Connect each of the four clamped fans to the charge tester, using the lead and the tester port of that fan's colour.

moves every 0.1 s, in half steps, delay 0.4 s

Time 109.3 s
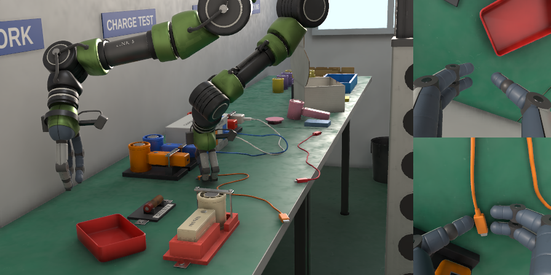C514 R494612602500600504528504404020t500481628i512519630m488517630e560506615 L428583523501600500499500400024t500521646i512480646m488479647e510502532

R505510503500498500500
hold
R504508502i500501502m500505503
R503504504t500496503
R501506503500498500500
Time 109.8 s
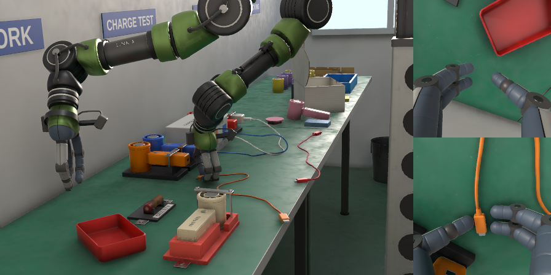C514 R494612602499600504535504406020t500481629i512519630m488517630e563507616 L428583523501600500499500400024t500521646i512480646m488479647e510502532

R501510503500496500500m500505503
R503514504499494502500
Rt500496503i500501502
Rt500495503m500505503
R503514504i500501502
hold
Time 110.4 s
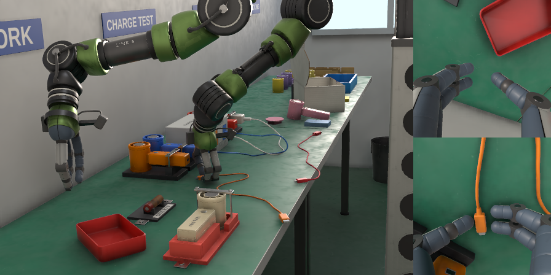C514 R494612602499600504536505407021t500481629i512519631m488518631e563507616 L428583523501600500499500400024t500521646i512480646m488479647e510502532

Rm500506503
Rt500502501i500496501m500498501
R503510504t500504500i500495500m500496500
R503506504t500505500m500495500
R504504502t500505500i500495500m500495500
Rt500504500i500495500m500495500
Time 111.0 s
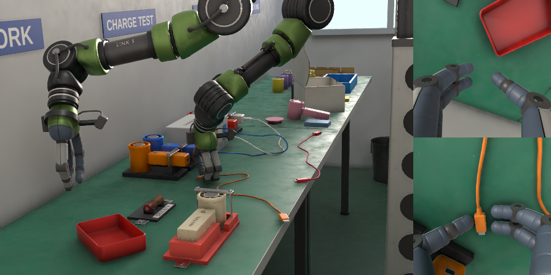C514 R494612602498600504538504407021t500481629i512519631m488518631e564507617 L428583523501600500499500400024t500521646i512480646m488479647e509502532

Rt500504500m500495500
Rt500500501i500501500m500500501
Rt500503499i500499499m500499499
Rt500506497i500497498m500497498
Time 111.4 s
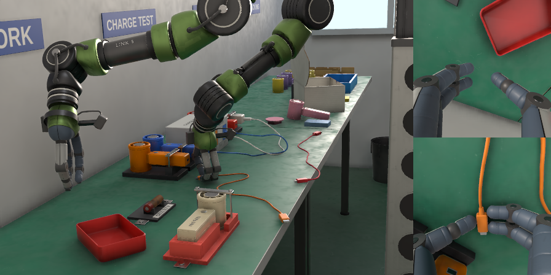C514 R494612602498600504538505408012t500485629i512514630m488514630e564507617 L427583523501600500499500400024t500521646i512480646m488479647e510502532

Rt500507495i500495497m500496497
R504506500
Rt500506497i500495498m500495498
R504504502
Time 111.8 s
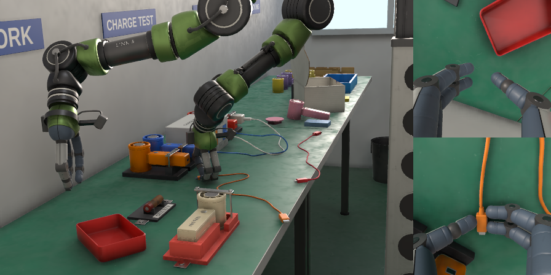C514 R494612602498600504538505408010t500485629i512513630m488512630e564507617 L428583523501600500499500400024t500521646i512480646m488479647e510502532

Rm500496499
hold
hold
R504484502
R504466502
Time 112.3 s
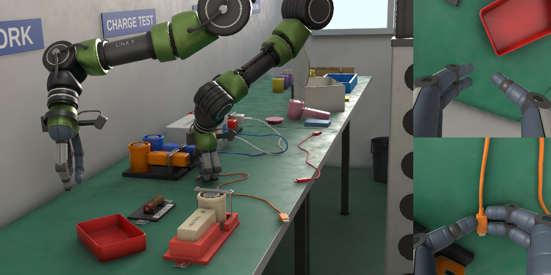C514 R494612602498600504538504408009t500487628i512512629m488512629e564507617 L427583523501600500499500400024t500521646i512480646m488479647e510502532

R504448502
R504436502t500504499
R504430500t500503499i500496498m500496498
R507432499t500503499
R512444497t500504498i500495498
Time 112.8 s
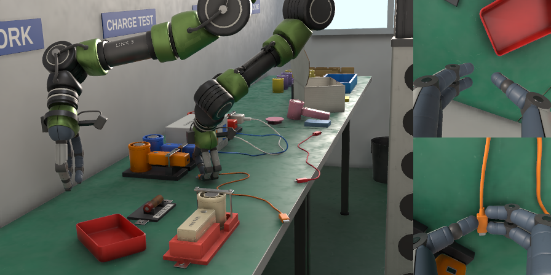C514 R494611602498600504538504408008t500487628i512513630m488512630e566508618 L427583523501600500499500400024t500521646i512480646m488479647e510502532

R517464497501502498500t500505498m500495498
R514486498500506500500t500503499i500496498m500496498
R509506500498514499500
R504516502496526498500
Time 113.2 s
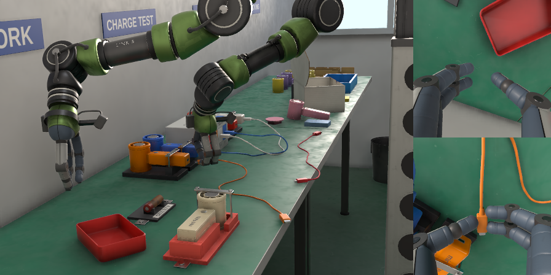C514 R495600602498600504538504408009t500487628i512513630m488512630e572510621 L428583523501600500499500400024t500521646i512480646m488479647e510502532

R498516504494536499500
R496516505494544499500
R493512505494548499500
R493512505494548499500
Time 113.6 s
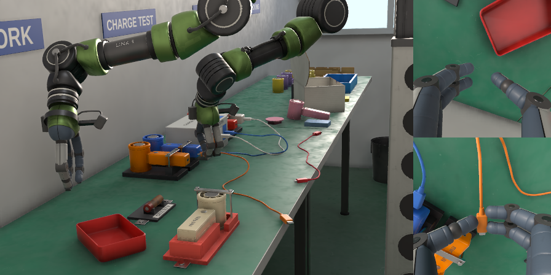C514 R497596602499600504535504406009t500486629i512513630m488512630e574510622 L427583523501600500499500400024t500521646i512480646m488479647e510502532

R491510505493548501500
R490510506493548501500
R490508506493546501500
R489508508495540502500
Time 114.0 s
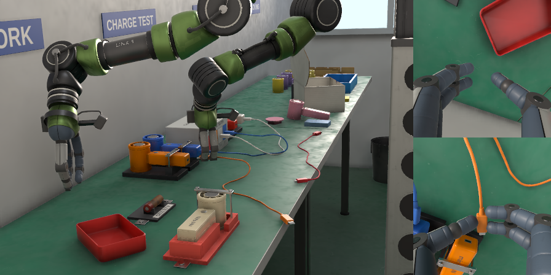C514 R496599602500600501514501401009t500486629i512513630m488512630e569509620 L427583523501600500499500400024t500521646i512480646m488479647e510502532

R490508506497532501500
R493506505497520501500
hold
hold
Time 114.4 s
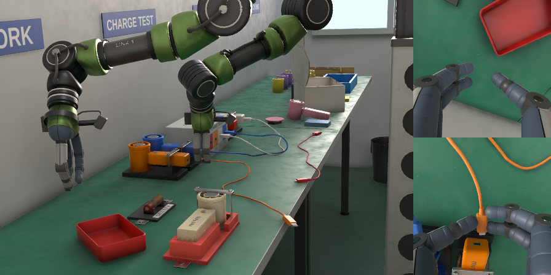C514 R494601603499600497486497401009t500486629i512513630m488512630e564507619 L427583523501600500499500400024t500521646i512480646m488479647e510502532

hold
hold
hold
hold
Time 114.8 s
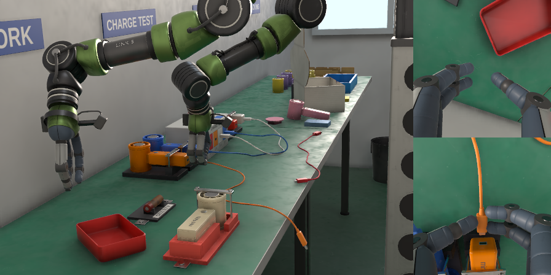C514 R492602603498600495473495404009t500486629i512513630m488512630e560506618 L427583523501600500499500400024t500521646i512480646m488479647e510502532

hold
hold
hold
hold
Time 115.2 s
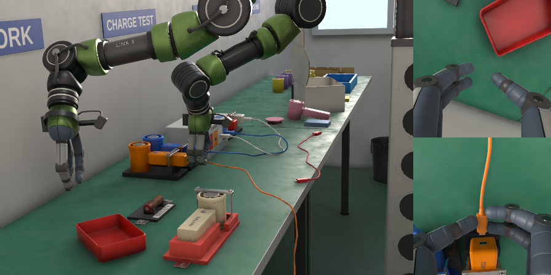C514 R492602603498600495472495404009t500486629i512513630m488512630e560506618 L428583523501600500499500400024t500521646i512480646m488479647e510502532

R500496500502500501500
R497492501
R495492502504500502500
R492494503
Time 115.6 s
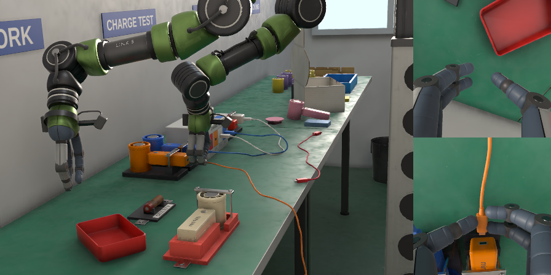C514 R492602603498600495472495404009t500486629i512513630m488512630e560506618 L427583523501600500499500400024t500521646i512480646m488479647e510502532

R491496505
R490496506502498501500
R490498506
R490498506
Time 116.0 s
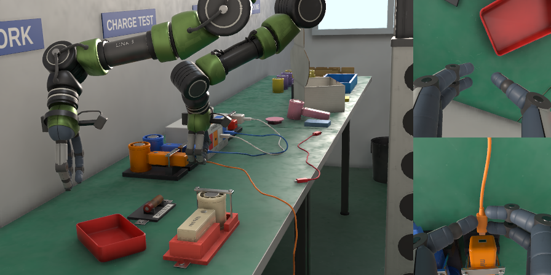C514 R491601603497600496472496404009t500486629i512513630m488512630e560506618 L427583523501600500499500400024t500521646i512480646m488479647e510502532

R488498506500500500500
R488496506
Rt500504498i500495497m500496497
Rt500505498m500495497
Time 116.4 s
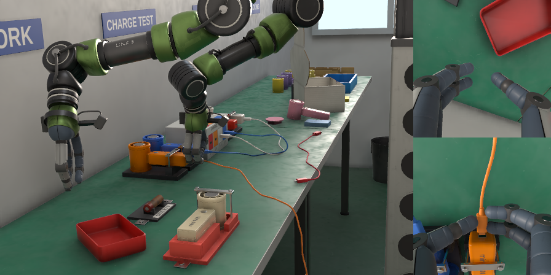C514 R490601604497600497473497404009t500486629i512513630m488512630e558505618 L427583523501600500499500400024t500521646i512480646m488479647e510502532

Rt500505497i500494497
hold
hold
Rt500505498
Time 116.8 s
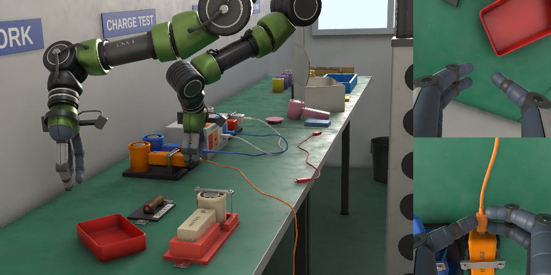C514 R489601604498600497473497404009t500486629i512513630m488512630e557505617 L428583523501600500499500400024t500521646i512480646m488479647e510502532

hold
hold
R488498506t500507497i500493497m500493496
R483498507t500512493i500489494m500490494
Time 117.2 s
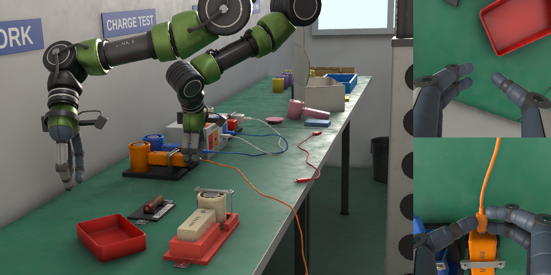C514 R489601605498600497473497404009t500487628i512513630m488512630e556505617 L428583523501600500499500400024t500521646i512480646m488479647e510502532

R479496508t500513491i500487493m500488492
R476496508t500513492
R473496509t500514491i500487494m500488494
R471494510
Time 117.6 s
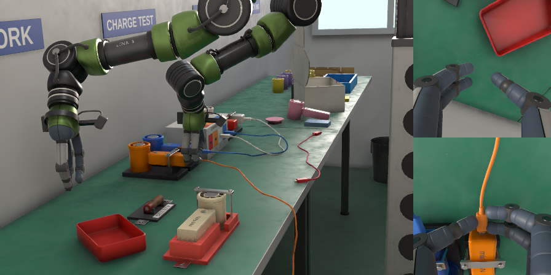C514 R489601605498600498473497404009t500487628i512513630m488512630e556505617 L428583523501600500499500400024t500521646i512480646m488479647e510502532

R465494512
R464494511
hold
hold
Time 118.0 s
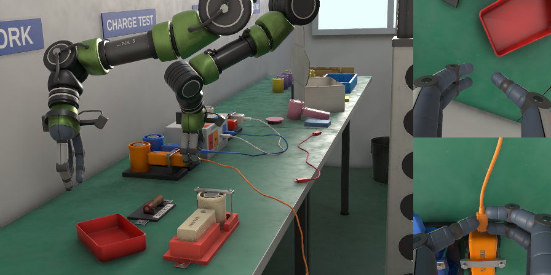C514 R488601605498600498473497404008t500488627i512513630m488512630e555504617 L428583523501600500499500400024t500521646i512480646m488479647e510502532

hold
hold
R469494509
hold
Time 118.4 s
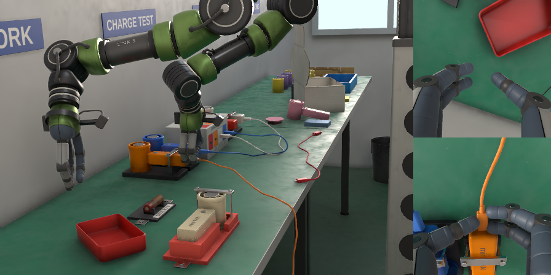C514 R487601605498600498473497404008t500488627i512513630m488512630e553503617 L428582523501600500499500400024t500521646i512480646m488479647e510502532

hold
hold
hold
hold
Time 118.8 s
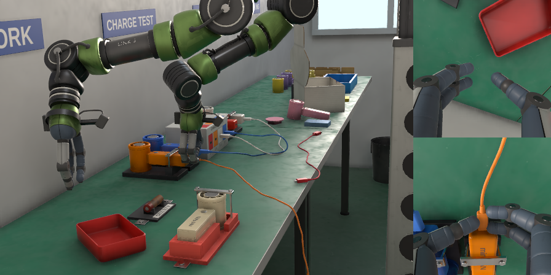C514 R487601605498600498474497404008t500488627i512513630m488512630e553503617 L428582523501600500499500400024t500521646i512480646m488479647e510502532

hold
hold
hold
hold
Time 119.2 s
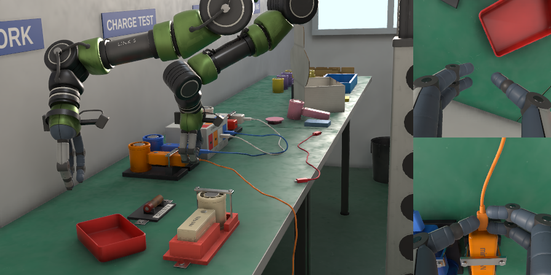C514 R487601605498600498474497404008t500488627i512513630m488512630e553504617 L428582523501600500499500400024t500521646i512480646m488479647e510502532

hold
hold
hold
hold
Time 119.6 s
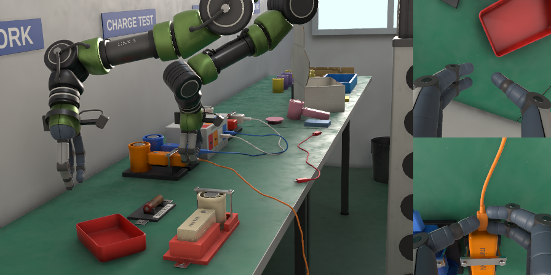C514 R487601605498600498474497404008t500488627i512513631m488512630e553504617 L428582523501600500499500400024t500521646i512480646m488479647e510502532

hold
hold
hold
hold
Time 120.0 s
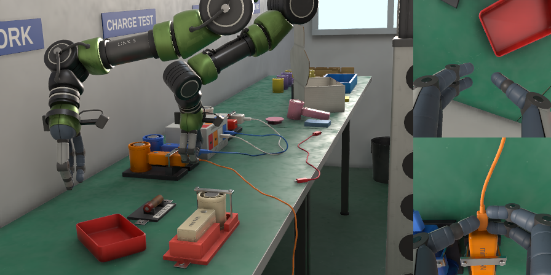C514 R487601605498600498474497404008t500488627i512513631m488512630e553504617 L428582523501600500499500400024t500521646i512480646m488479647e510502532

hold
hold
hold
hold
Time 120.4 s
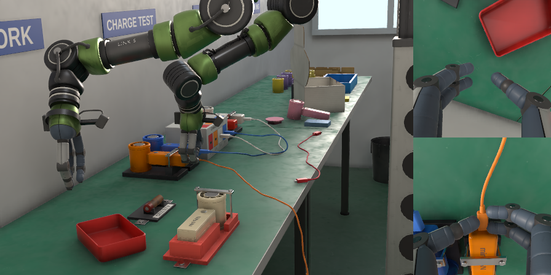C514 R487601605498600498474497404008t500488627i512513631m488512630e553504617 L428582523501600500499500400024t500521646i512480646m488479647e510502532

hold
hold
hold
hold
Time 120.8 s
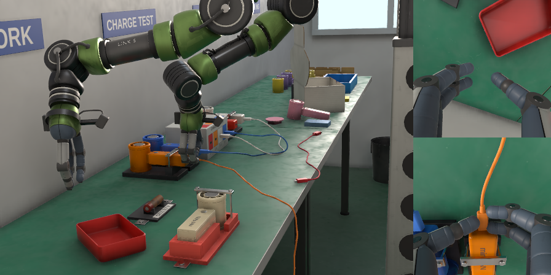C514 R487601605498600498474497404008t500488627i512514631m488512630e553504617 L428582523501600500499500400024t500521646i512480646m488479647e510502532

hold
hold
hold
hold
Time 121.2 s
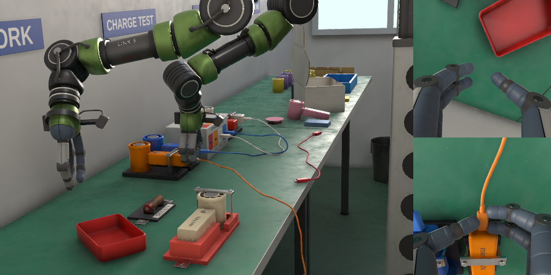C514 R487601605498600498474497404008t500488627i512514631m488512630e553504617 L428582523501600500499500400024t500521646i512480646m488479647e510502532

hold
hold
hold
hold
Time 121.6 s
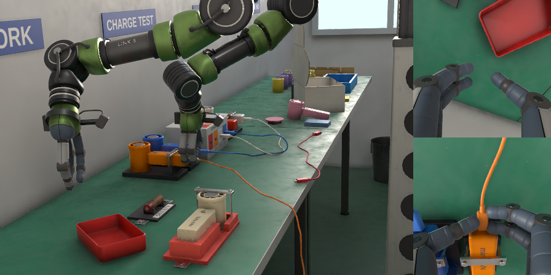C514 R487601605498600498474497404008t500488627i512514631m488512630e553504617 L428582523501600500499500400024t500521646i512480646m488479647e510502532

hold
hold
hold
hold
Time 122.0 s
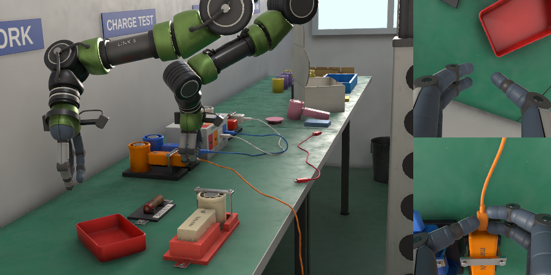C514 R487601605498600498474497404008t500488627i512514631m488512630e553504617 L428582523501600500499500400024t500521646i512480646m488479647e510502532

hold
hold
R477494507t500511493i500489494m500490494
R485496504t500504497i500495498m500496498
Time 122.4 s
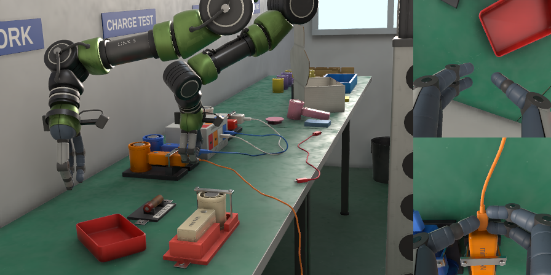C514 R487601605498600498474497404008t500488627i512514631m488512630e553504617 L428582523501600500499500400024t500521646i512480646m488479647e510502532

R493496501t500499500i500500501m500501500
R501498498t500498500i500501500m500502500
R503498499t500497500i500503500m500503500
R504498497t500496500i500504500m500504500
R506496496t500494501i500505500m500507501
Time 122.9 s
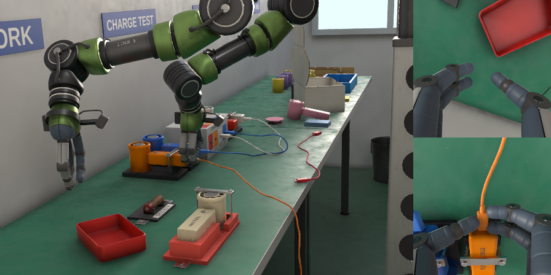C514 R487601605498600498473497404008t500488627i512514631m488513630e554504617 L428582523501600500499500400024t500521646i512480646m488479647e510502532

R510490494m500508501
R521476488m500508501
R536466480t500498501m500503500
R555462460500502500500m500499500
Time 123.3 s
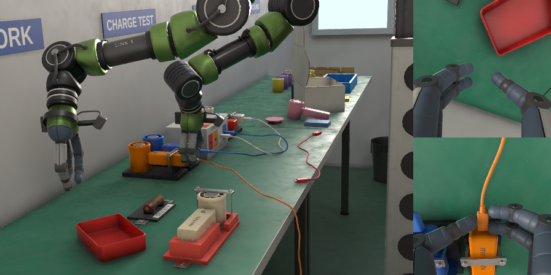C514 R487601605497600498473497404014t500485628i512517631m488514630e555505617 L427583523501600500499500400024t500521646i512480646m488479647e509502532

R569466440500504500500
R577476424500510500500
R580486412498514499500i500499500
R580494407498520499500
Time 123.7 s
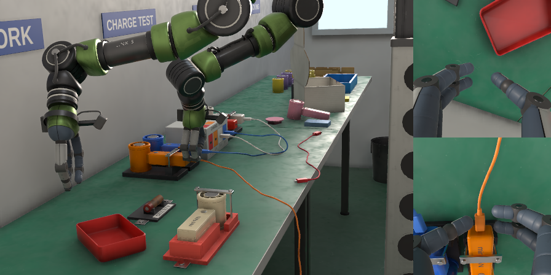C514 R490598603497600498473497404024t500480629i512520631m488522631e559506618 L427583523501600500499500400024t500521646i512480646m488479647e510502532

R579498405498524499500
R579500405498530499500
R581500406496536498500
R580504407496536498500
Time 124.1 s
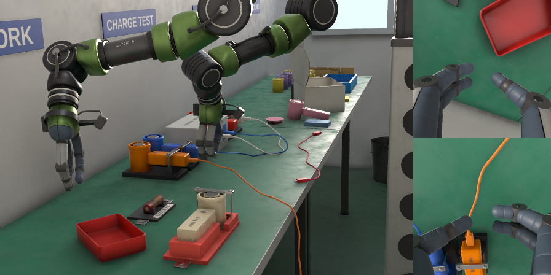C514 R501594592497600498469497405024t500479629i512520631m488520631e568508618 L428583523501600500499500400024t500521646i512480646m488479647e510502532

R576510410496534498500
R568522419499530497500
R556534434501524494500
R538544454503518493500
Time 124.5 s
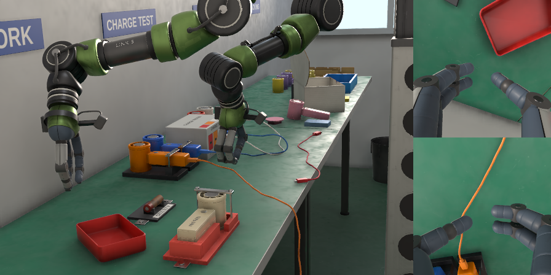C514 R513594576496600498454496411024t500479629i512520631m488520631e570508614 L427583523501600500499500400024t500521646i512480646m488479647e510502532

R521546475503512493500
R510534489503508495500
hold
hold
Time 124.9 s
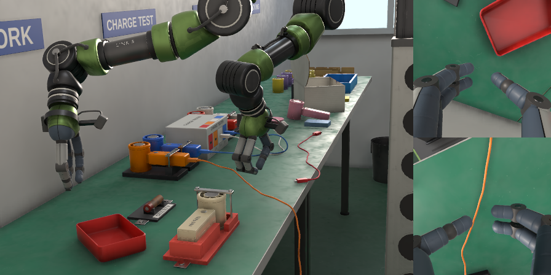C514 R525597563497600498439497420024t500479629i512520631m488520631e569507609 L428583523501600500499500400024t500521646i512480646m488479647e510502532

hold
hold
hold
R502510501t500499501i500501500m500501500
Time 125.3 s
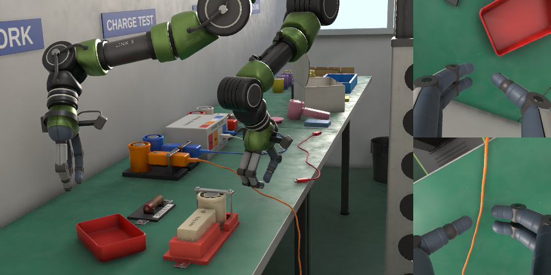C514 R527603559500600500435500424024t500479629i512520631m488520631e565504602 L427583523501600500499500400024t500521646i512480646m488479647e510502532

R500522500
R500532500t500499500
R500534500
R502534501
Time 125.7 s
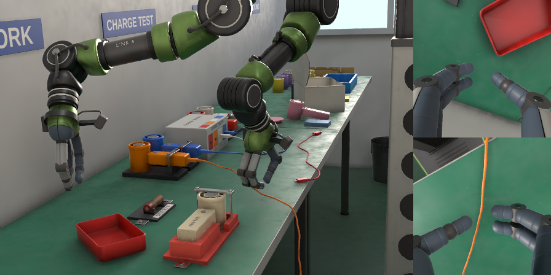C514 R527603559501600500435500424024t500479629i512520631m488520631e565504602 L428583523501600500499500400024t500521646i512480646m488479647e510502532

R502530501
R504520502
hold
hold
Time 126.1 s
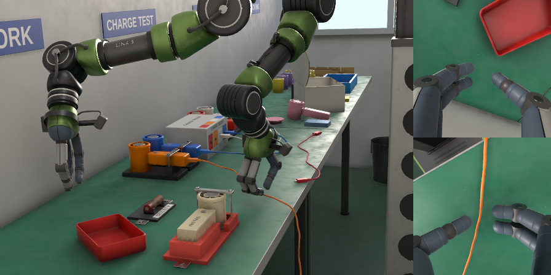C514 R527608559501600500435501424026t500478630i512520631m488521631e562502599 L427583523501600500499500400024t500521646i512480646m488479647e510502532

R504500502
hold
hold
Rt500504501i500494500m500495500
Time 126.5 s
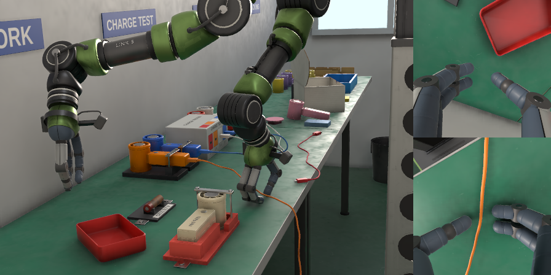C514 R527612559501600500435500424026t500478629i512521631m488521631e558499594 L427583523501600500499500400024t500521646i512480646m488479647e510502532

hold
Rt500505500m500495500
Rt500505500i500494500m500495500
Rt500505500i500494500m500495500
Rt500505500i500494499m500495500
Rt500505500i500494499m500495500
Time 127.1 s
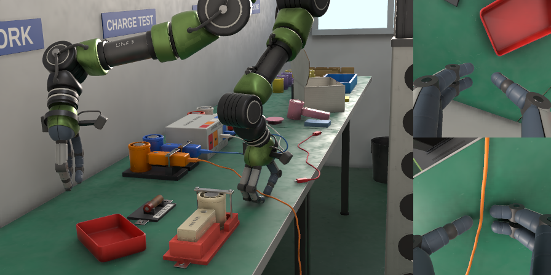C514 R527612559501600500435501424020t500481630i512517631m488518631e558499594 L427583523501600500499500400024t500521646i512480646m488479647e510502532

Rt500505501i500495500m500495500
Rt500504500i500495500m500495500
Rt500505500i500495500m500495500
Rt500505500i500494500m500495500
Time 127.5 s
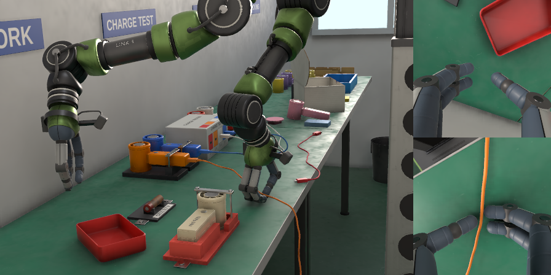C514 R527612559501600500435501424008t500486629i512510631m488512631e558499594 L427583523501600500499500400024t500521646i512480646m488479647e510502532

Rt500505500m500495499
Rt500501500i500498499m500497499
Rt500504498i500496497m500497498
Rt500506496i500494496m500495497
